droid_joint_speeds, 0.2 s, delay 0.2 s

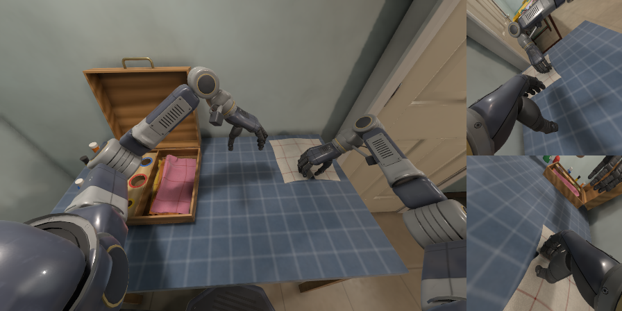R joints 26 74 -66 39 99 -96 -95, 577 -180 15, 0 1 -100, -29 96 1, 35, tips 15 24 123, 21 73 125, 4 75 125, -13 75 122, -28 77 109. L joints 33 77 -58 87 88 -86 -22, 508 78 163, 1 0 -100, -33 94 0, 83, tips 15 2 124, 21 -96 126, 4 -96 125, -13 -96 122, -27 -93 108. Torso joints 470. Base. Head 14 46. Camera 112 20 533, 67 17 -72, 25 -97 0

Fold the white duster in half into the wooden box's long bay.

[0.00, 0.00, 0.00, -0.01, 0.00, 0.00, -0.01, 0.41, 0.001, -0.016, 0.001, 0.000, 0.005, 0.001, 0.000, 0.007, -0.002, 0.000, 0.000, 0.000, 0.000, 0.000, 0.000, 0.00, 0.00, 0.00, 0.00, 0.00, 0.00, 0.00, 0.14, 0.000, 0.000, 0.000, 0.000, 0.000, 0.000, 0.000, 0.000, 0.000, 0.000, 0.000, 0.000, 0.000, 0.000, 0.000, 0.000, 0.000, 0.000, 0.00, 0.00, 0.00]
